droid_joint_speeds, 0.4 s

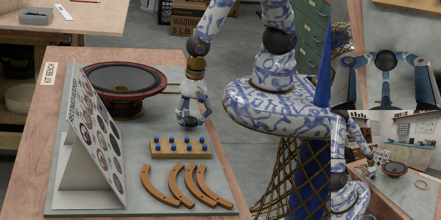R joints -42 25 -21 134 23 23 25, 359 128 46, 0 0 -100, 92 -38 0, 49, tips 0 -32 146, 28 16 146, -28 16 146. Torso joints 579. Base. Camera 660 1609 796, -13 -89 -43, -99 11 7

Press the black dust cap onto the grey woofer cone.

[-0.10, -0.37, -0.32, -0.27, -0.42, 0.62, 0.19, 0.76, 0.000, 0.000, 0.000, 0.000, 0.000, 0.000, 0.000, 0.000, 0.000, 0.000, 0.000, 0.000, 0.000]
